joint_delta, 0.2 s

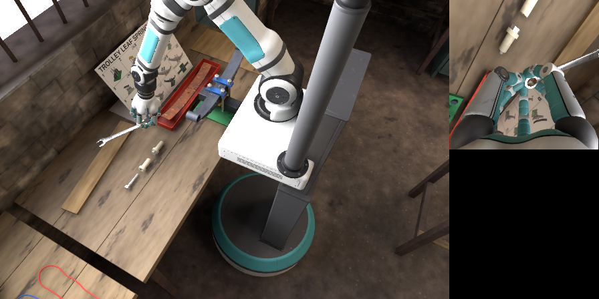R joints -11 35 119 24 21 6, 528 127 956, 10 17 -98, 95 -31 4, 17, tips 0 -9 142, 15 -10 143, 14 25 147, -8 9 143, -7 -2 142. Torso joints 811. Base. Camera -76 649 1923, 24 -48 -85, -90 -44 0

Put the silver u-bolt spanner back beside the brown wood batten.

R482513501527462577485t500508495i488516490m486474484r512486488l516504489 B500500500
